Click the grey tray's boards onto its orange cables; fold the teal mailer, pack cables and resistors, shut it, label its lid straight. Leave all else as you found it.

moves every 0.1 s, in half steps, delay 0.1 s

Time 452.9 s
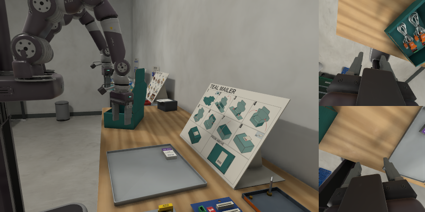C513 R462563447498600500575502434067e437441441 L413541564500600500545500411051e379428541

R619528436498542496500
R619530438498540496511
R619530438498540498500
R613528440498540498506
R596522447498536496500
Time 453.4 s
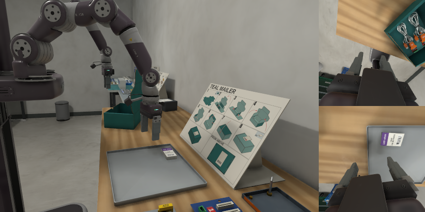C513 R494571431499600501546501411088e452458430 L413541564500600500545500411051e378428541

R577518457498528496500
R542510477498516498500
hold
R500498500
hold
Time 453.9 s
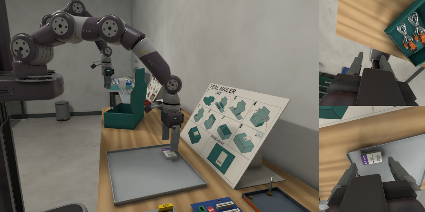C513 R510575422499600500527501404094e458472425 L413541564500600500545500411051e378428541

R498500500500500498490
R500514500
R502526502
R502534502
R500534502
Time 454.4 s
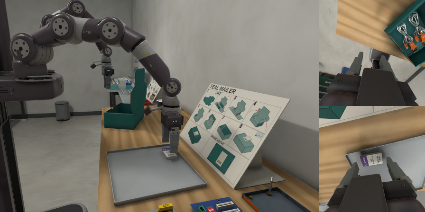C513 R511578422500600500527500404084e458474425 L413541564500600500545500411051e378428541

R498524500
R498514500
R498508500
R498506502500500500472
hold
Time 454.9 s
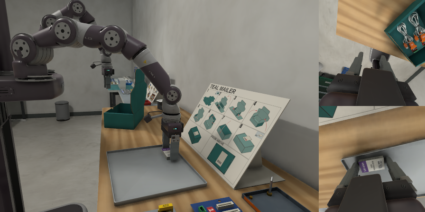C513 R511585422500600500527500404084e459480425 L413541564500600500545500411051e378428541

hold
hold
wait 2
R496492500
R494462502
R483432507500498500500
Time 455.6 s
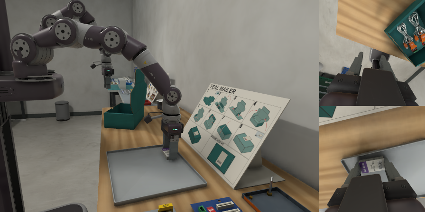C513 R511585422500600500527500404067e459480425 L413541564500600500545500411051e378428541

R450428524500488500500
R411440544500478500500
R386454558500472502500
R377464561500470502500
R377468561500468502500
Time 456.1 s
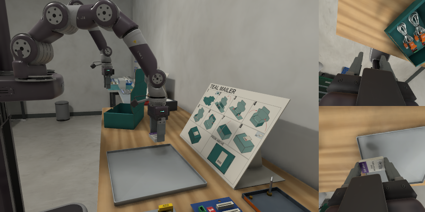C513 R495570430501600500540499408067e451458430 L413541564500600500545500411051e378428541

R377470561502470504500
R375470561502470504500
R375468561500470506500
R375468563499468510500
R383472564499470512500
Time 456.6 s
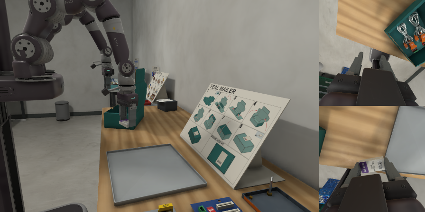C513 R463562446501600499564499423067e435441441 L413541564500600500545500411051e379428541

R402476573499468510500
R430482585500468504500
R460490603502466498500
R488496617506464494500
R509500627508464495500
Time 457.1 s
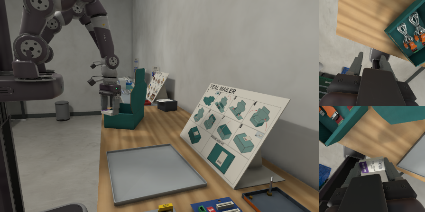C513 R442557468498600496583500445067e422434456 L413541564500600500545500411051e379428541

R520504634506464498500
R526504636504462500500
R529504632502464500500
R524502614502470498500
R518506589504476498500
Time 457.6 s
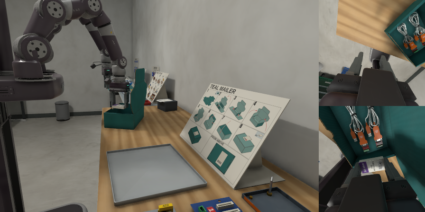C513 R447558502500600498597500475067e421443473 L413541564500600500545500411051e379428541

R510524551504486498500
R507546519
R506564500
R506572496502500500500
R504566496
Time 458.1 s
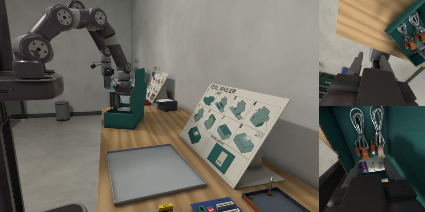C513 R450567515500600500599500486067e424454482 L413541564500600500545500411051e378428541

R502552498
R500534498
R498522498
R498510498
hold
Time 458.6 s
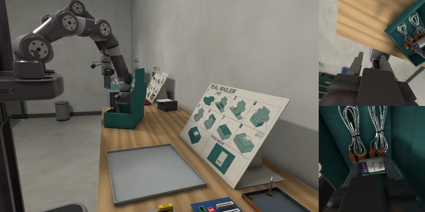C513 R451580515500600500599500486067e427463485 L413541564500600500545500411051e378428541

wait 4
R500498496
hold
hold
hold
R498498500500500500516
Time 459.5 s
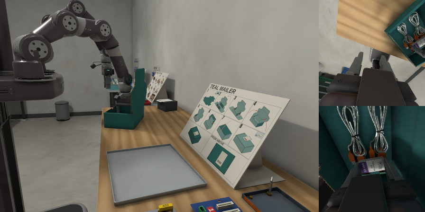C513 R451580514500600500599500486067e428464485 L413541564500600500545500411051e378428541

hold
hold
hold
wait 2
R500486498
R500468498
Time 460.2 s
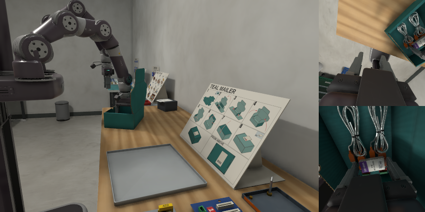C513 R451580515500600500599500486083e428464485 L413541564500600500545500411051e378428541

R498448498
R494430498
R489422491500500500497
R483426481
R475434462498500502490
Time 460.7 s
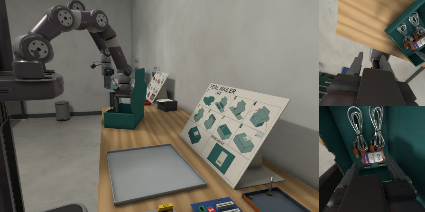C513 R450566514501600501599499486080e424452481 L413541564500600500545500411051e378428541

R468446442
R463452427498500500490
R462456421
R463462427500500502495
R470468440
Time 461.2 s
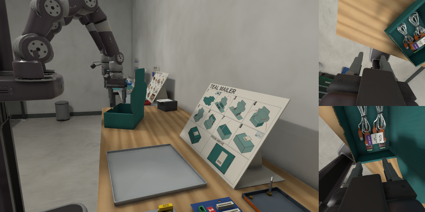C513 R442551499501600500599499486060e416436469 L413541564500600500545500411051e379428541

R479478458
R489490479
hold
hold
hold
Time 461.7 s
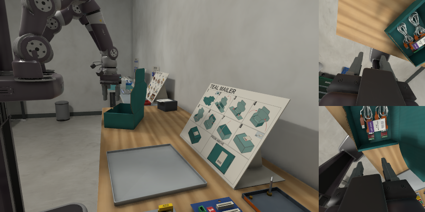C513 R438547491500600501599500486055e413431463 L413541564500600500545500411051e379428541

B500503497
B499510489
B499521476
B499533464
B499543453
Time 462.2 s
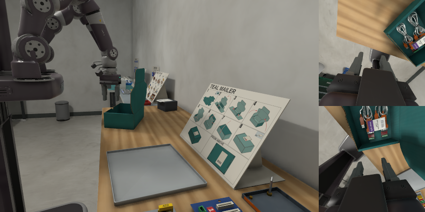C513 R437547490500600501598500483055e410431464 L415540564500600500542500409051e379428544

B499552442
B499559435
B499563431
B500567426
B500568424
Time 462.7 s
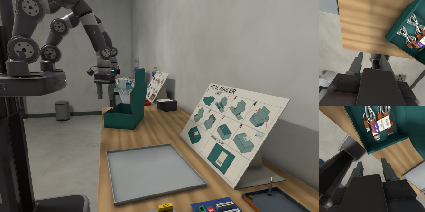C513 R428547497500600500593500462055e397431476 L422541574500600500522500402051e383428560

B500566427
B499562432
B499557437
B499551444
B499541454
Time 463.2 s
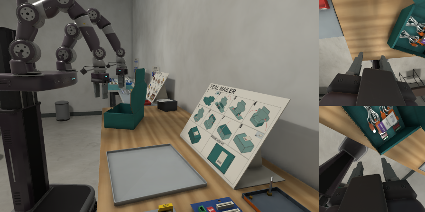C513 R420547507500600500580500440055e385431494 L434541583500600500496500400051e393428579

B499531465
B499520478
hold
hold
hold
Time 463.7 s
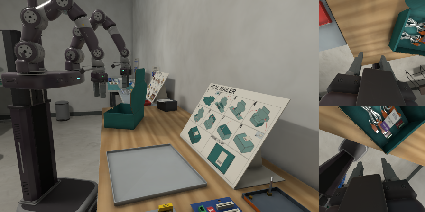C513 R417547511500600500572500431055e381431503 L440541585500600500485500401051e398428586

hold
hold
hold
R498498500
hold
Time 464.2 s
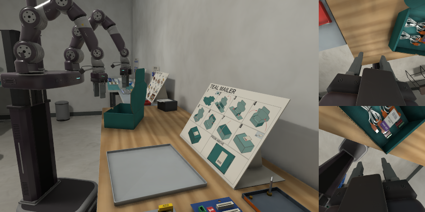C513 R417547511500600500573500431055e381431503 L440541585500600500485500401051e398428586

hold
hold
hold
R514492469500490498500 L514496499500520498500
R533486434498478498500 L530494496502542498500
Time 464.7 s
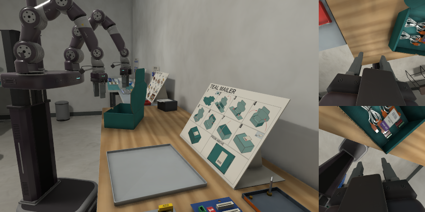C513 R417547511500600500573500431055e381431503 L440541585500600500485500401051e398428586

R549482409498470498500 L545492493502560498500
R556480396498466498500 L551490492502568498500
R558476390498464496500 L553490494502570496500
R560476392496464496500 L553488494502572496503
R569476405496466496500 L552490496502572496500
